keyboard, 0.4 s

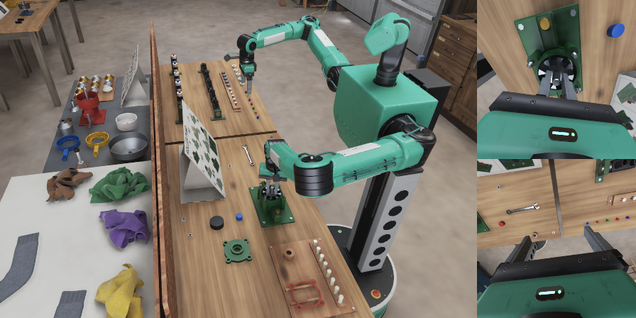R 42 789 1567, 0 100 0, -22 0 98, 110. L 142 995 1055, -1 100 0, -98 0 19, 22. Base. Camera 1083, 0 62 78, 100 -1 0

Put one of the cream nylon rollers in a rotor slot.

L> d1 r21 s2 q1
